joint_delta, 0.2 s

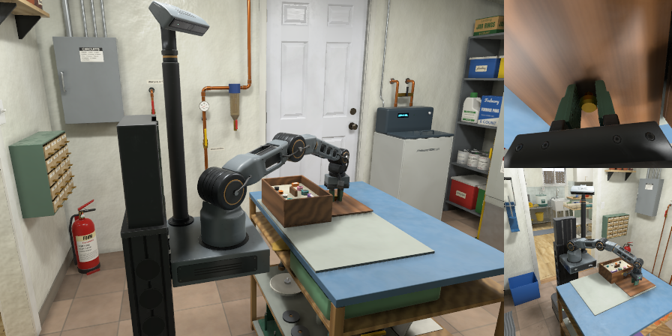R joints -28 69 42 0 69 -52, 615 301 39, 0 0 -100, -99 17 0, 23. Torso joints 470. Base. Camera -107 -965 561, 25 93 -26, 96 -26 -1

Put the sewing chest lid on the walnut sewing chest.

R500475501500523500477 B500500500
